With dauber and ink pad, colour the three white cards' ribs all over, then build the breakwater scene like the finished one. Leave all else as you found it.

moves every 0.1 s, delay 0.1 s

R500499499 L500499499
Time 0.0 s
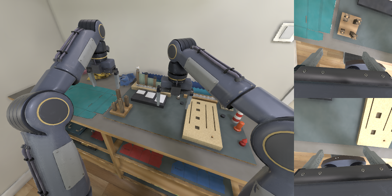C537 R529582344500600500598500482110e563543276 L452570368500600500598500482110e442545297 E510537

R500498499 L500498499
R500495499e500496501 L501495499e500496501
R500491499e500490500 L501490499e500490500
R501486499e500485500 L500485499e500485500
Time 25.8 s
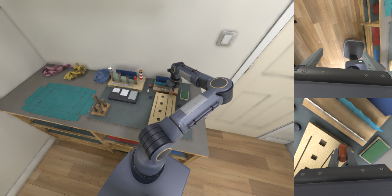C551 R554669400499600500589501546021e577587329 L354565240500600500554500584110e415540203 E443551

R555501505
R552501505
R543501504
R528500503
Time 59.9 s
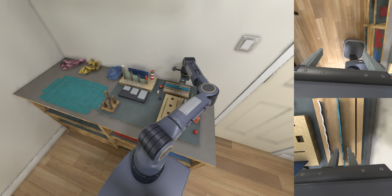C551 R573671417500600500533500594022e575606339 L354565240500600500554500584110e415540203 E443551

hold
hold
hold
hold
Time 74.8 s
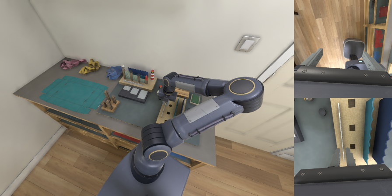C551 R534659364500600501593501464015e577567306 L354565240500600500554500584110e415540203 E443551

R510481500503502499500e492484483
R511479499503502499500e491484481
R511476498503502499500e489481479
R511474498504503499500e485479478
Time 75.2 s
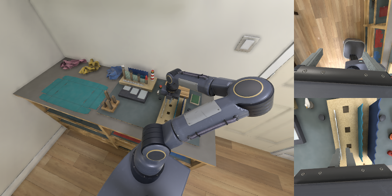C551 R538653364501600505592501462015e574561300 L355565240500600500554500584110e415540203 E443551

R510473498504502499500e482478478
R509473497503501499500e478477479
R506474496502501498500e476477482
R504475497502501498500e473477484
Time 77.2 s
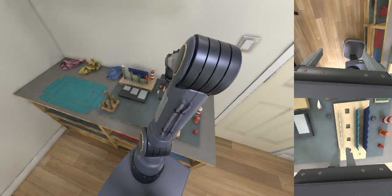C551 R534632363503600502594498465015e527532296 L355566240500600500554500584110e415540203 E443551

R498504499499500502500
R499503499
hold
hold
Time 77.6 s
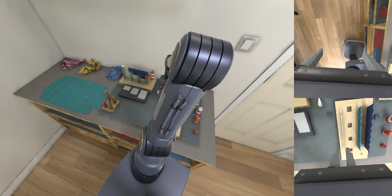C551 R533634364501600501594500465015e526532299 L355566240500600500554500584110e415540203 E443551

hold
hold
hold
R502500499
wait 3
B500500498
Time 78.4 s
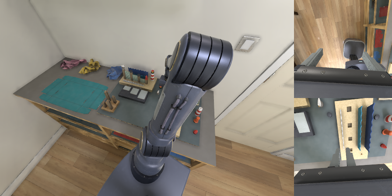C551 R533635364501600501594500465015e526532299 L355566240500600500554500584110e415540203 E443551

B501502493
B503504485
B505505477
B507507468
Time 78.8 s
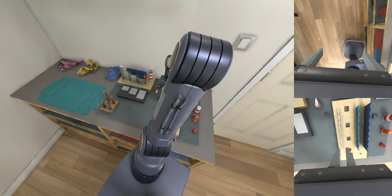C551 R533635364500600501594500465015e526532299 L354565240500600500554500584110e416540203 E443551

B509509460
B511511451
B512512445
B513513439
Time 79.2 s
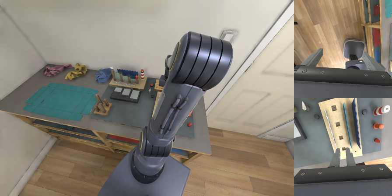C551 R533635364500600501594500465015e526532300 L355566240500600500554500584110e417540202 E443551

B514514433
B515516428
B517517422
R500499499 B518517419
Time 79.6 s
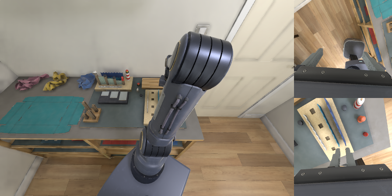C551 R533635364500600501594500465015e525532300 L354565240500600500554500584110e417540201 E443551

B519518416
B518518417
B519518414
B518518415
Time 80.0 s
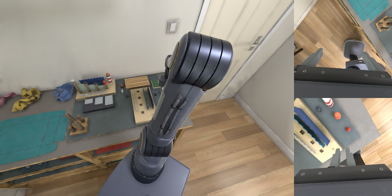C551 R533635364500600501594500465015e526532300 L355566240500600500554500584110e418540201 E443551

B518518415
B518518418
B518517419
B517517422
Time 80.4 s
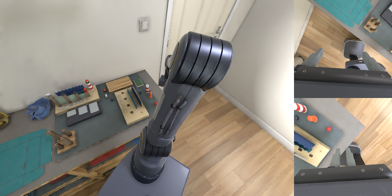C551 R533635364500600501594500465015e525532300 L354565240500600500554500584110e417540201 E443551

B515515429
B515515433
B514513438
B512512444
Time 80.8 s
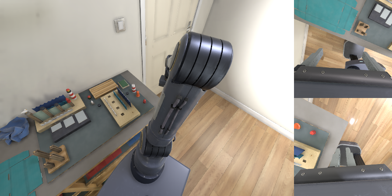C551 R533635364500600501594500465015e526532300 L355565240500600500554500584110e417540202 E443551

B510510453
B508509460
B506507468
B505506475
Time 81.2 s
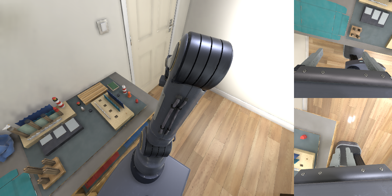C551 R533635364500600501594500465015e526532299 L355566240500600500554500584110e416540202 E443551

B503504485
B502502493
hold
hold
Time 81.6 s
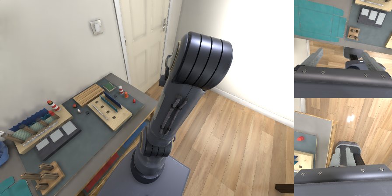C551 R533635364500600501594500465015e526532299 L355566240500600500554500584110e416540203 E443551

hold
hold
E506500
E528500
E560501
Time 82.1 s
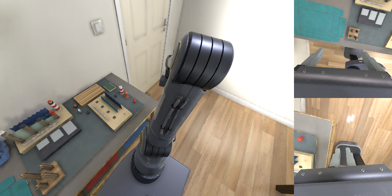C551 R534635363501600501593500464015e527532298 L355566242500600500555500583110e415540204 E444551

E594501
E617502
E626501
E616501
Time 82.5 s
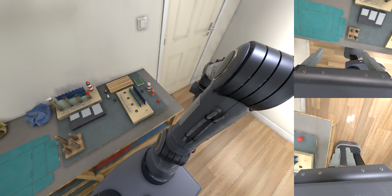C551 R581635342501600500573500432015e550532284 L369565295500600500582500557110e411540238 E465552

E589501
hold
hold
hold
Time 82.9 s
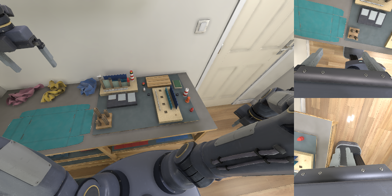C552 R615634306501600500544500410015e565532264 L400565339500600500597500524110e419540270 E486552

hold
hold
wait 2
R490500501500496500521
R477501504500491500500
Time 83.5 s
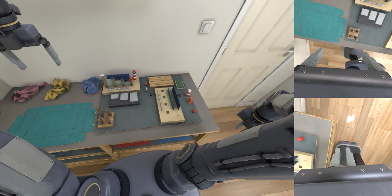C552 R616635305501600500543500410015e565532262 L402565340500600500598500522110e419540272 E487552

R462502508500484500500
R452502510500480500500
R446503511500478500500
R445503512500477500500
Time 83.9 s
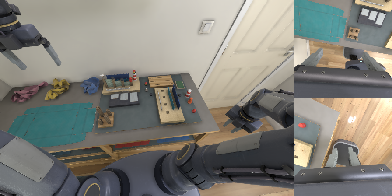C552 R602635308501600500560499420035e562532257 L402565340500600500598500522110e419540272 E487552

R446503512500477501500
R446503511500477501500
R445503511500477501500
R445503512500477501500
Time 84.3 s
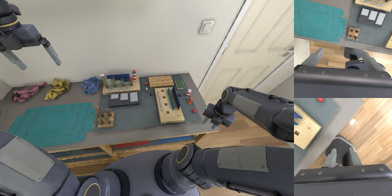C552 R579637313501600500583499445036e562532252 L402565340500600500598500522110e420540272 E487552

R445504512500477501500
R445504512500478501500
R444503512500477501500
R445503512500477501500
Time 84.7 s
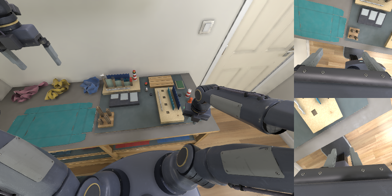C552 R556639319501600500597499475036e568533257 L402565340500600500598500522110e420540272 E487552

R444503513500477501500
R445503513500478501500
R443503513500477501500
R445504512500477501500
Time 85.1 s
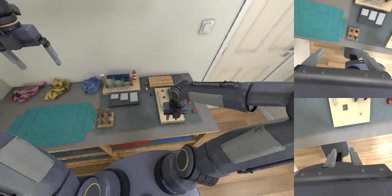C552 R532640324501600500600499509036e574536277 L402565340500600500598500522110e420540271 E487552

R445504512500477501500e490517562
R444503512500477501500e483520560
R446503512500477501500
R446503511500477501500
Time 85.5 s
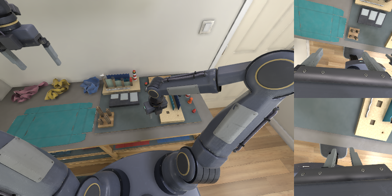C552 R509642329501600500591499541036e570543302 L402565340500600500598500522110e420540271 E487552

R445503511501477500500
R445503512501477500500
R446503512500478501500
R446503512500477501500e459526530
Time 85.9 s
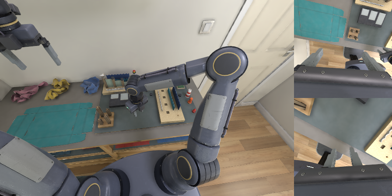C552 R486643334501600500572499569036e555551320 L402565340500600500598500522110e420540271 E487552

R446503512500477501500e457528526
R446504512500477501500e455528520
R447503511501478501500e453526513
R447503512501478500500e452527509
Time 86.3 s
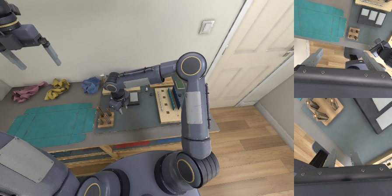C552 R460645341500600499542500591036e532565332 L402565340500600500598500522110e420540271 E487552

R447503512501477500500e451528504
R447503512500477501500e450530500
R446502512500477501500
R449502512501479501500
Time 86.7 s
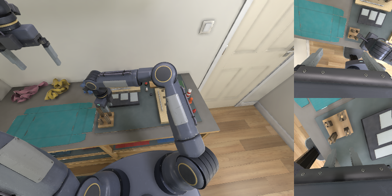C552 R440646345501600500513500599036e516574333 L402565340500600500598500522110e420540271 E487552

R460502509501483501500
R474501506501489501500
R488499503501494501500
hold
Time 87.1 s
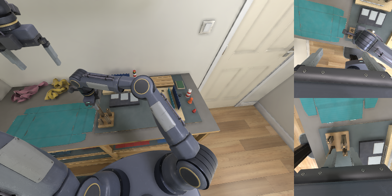C552 R423648349501600500489500599036e498585328 L402566340500600500597500522110e420540271 E487552

R501499500500500500500
hold
hold
hold
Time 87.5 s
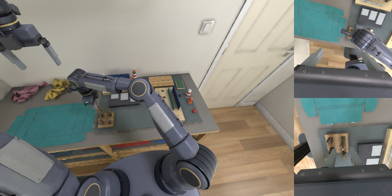C552 R421648349501600500487500599036e496586327 L402565340500600500598500522110e420540271 E487552

hold
R503499499
R503498500
hold
R502499499
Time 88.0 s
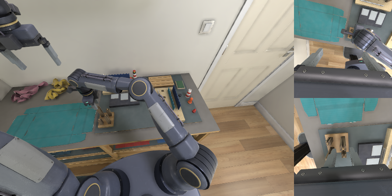C552 R422648350500600500487500599036e497585327 L402565340500600500598500522110e420540271 E487552

hold
hold
R501505499
R501511499
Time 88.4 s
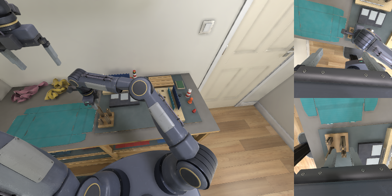C552 R422648350500600500487500599036e497585327 L402565340500600500598500522110e420540271 E487552

R501517499
R501519499500501501500
R501517499
R502513499500501500464
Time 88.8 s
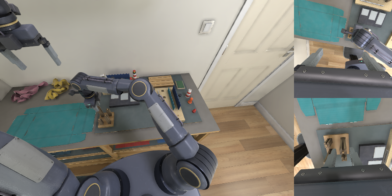C552 R422654349500600500487500599036e497588328 L402565340500600500598500522110e420540271 E487552

R501507499
hold
hold
hold
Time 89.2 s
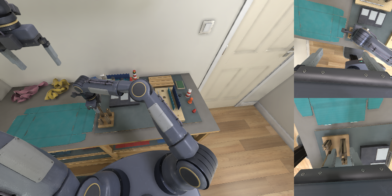C552 R422658349500600500488500599036e497589329 L402565340500600500598500522110e420540271 E487552

hold
hold
hold
R502497499
R502488499
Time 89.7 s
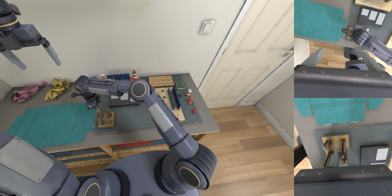C552 R422658349500600500488500599019e497589329 L402565340500600500598500522110e420540271 E487552

R502476500
R506461502500502501500e505486498
R512451505500504500500e510482498
R521452509500508500500e516479501
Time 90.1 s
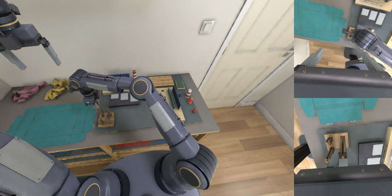C552 R423646350500600500490500600019e498585328 L402565340500600500598500522110e420540271 E487552

R529459513500511500500e524478505
R540476519500515500500
R548492523500519500500
R553502525500521500500
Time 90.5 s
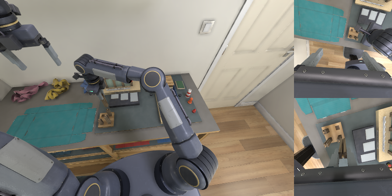C552 R436633357500600500508500600019e508576330 L402566340500600500598500522110e420540271 E487552

R552505525500520500500
R552506525500520500500e542494510
R552506525500521500500e541496508
R553505526500521500500e539496505
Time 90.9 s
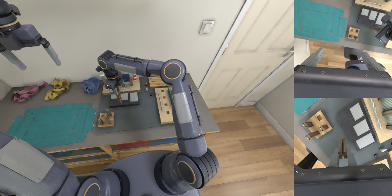C552 R458635368499600500538500593019e527571335 L402566340500600500598500522110e420540271 E487552

R552505525500520500500e536496502
R553506525500521500500
R552506525500521500500
R552505525500521500500
